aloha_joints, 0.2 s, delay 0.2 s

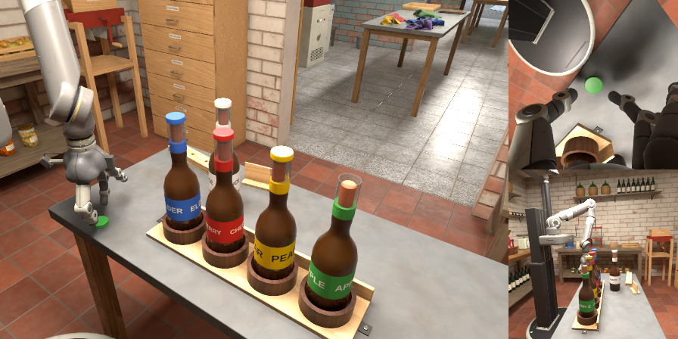R joints -40 61 -23 141 126 33 -156, 322 60 49, 1 1 -100, 78 63 1, 55, tips 0 -40 176, 30 125 157, 0 38 178, -30 122 159. Torso joints 876. Camera -15 -685 612, 68 51 -52, 61 -79 3
[-0.693, 1.060, -0.395, 2.460, 2.196, 0.569, -2.728, 0.36, 0.000, -0.040, 0.176, 0.030, 0.125, 0.157, 0.000, 0.038, 0.178, -0.030, 0.122, 0.159, 0.876]

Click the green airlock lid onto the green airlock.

[-0.742, 1.102, -0.414, 2.451, 2.189, 0.617, -2.703, 0.36, 0.000, -0.041, 0.176, 0.030, 0.125, 0.157, 0.000, 0.038, 0.178, -0.030, 0.126, 0.156, 0.876]
